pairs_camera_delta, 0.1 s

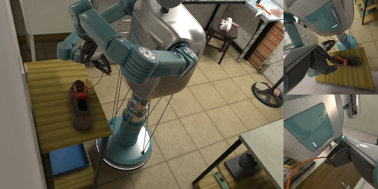R -164 -114 1103, 59 72 36, 78 -40 -48, 0, tips 15 37 125, 16 54 126, 7 44 63. L -236 -142 933, -44 79 42, -38 27 -89, 5, tips 15 -33 124, 16 -62 125, 6 -44 74. Base. Camera 1010, 23 -65 -73

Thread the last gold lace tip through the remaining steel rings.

R: position x=-6 y=+4 z=+10 rotation rx=+4.7 ry=+8.1 rz=-0.3 grip=+1 thumb thumb_x=+1 thumb_y=+13 thumb_z=-4 index index_x=+2 index_y=-13 index_z=-5 middle middle_x=+0 middle_y=+0 middle_z=+0 | L: position x=-20 y=+3 z=-1 rotation rx=-0.9 ry=-3.7 rz=-3.9 grip=+1 thumb thumb_x=+0 thumb_y=+0 thumb_z=+0 index index_x=+0 index_y=+0 index_z=+0 middle middle_x=+0 middle_y=+0 middle_z=+0 | base forward=+0 left=+0 turn_left=+0.0
